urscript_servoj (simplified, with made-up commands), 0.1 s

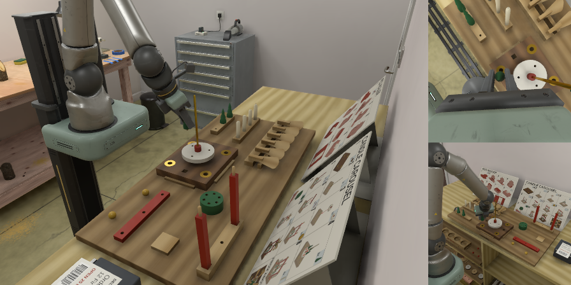R joints 2 7 -7 136 48 37 -108, 414 37 974, 22 40 -89, 86 -50 -2, 22. Torso joints 518. Base. Camera 903 -687 1381, -42 77 -48, 88 48 -1
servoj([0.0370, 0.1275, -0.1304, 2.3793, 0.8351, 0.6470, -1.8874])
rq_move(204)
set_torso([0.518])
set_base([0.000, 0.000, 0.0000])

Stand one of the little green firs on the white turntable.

servoj([0.1156, 0.1723, -0.1839, 2.2999, 0.7824, 0.7431, -1.9599])
rq_move(255)
